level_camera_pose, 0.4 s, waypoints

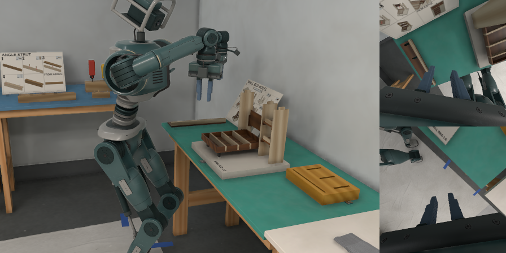R 63 356 1377, 0 100 0, 96 0 -28, 24. L 174 429 2095, 1 100 0, -29 0 -96, 36. Base. Camera 744, 1 32 95, 100 -3 0
R516589594500600500596500472024 L543607774501600500471500404036 B500500500

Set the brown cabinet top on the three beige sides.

B499506521
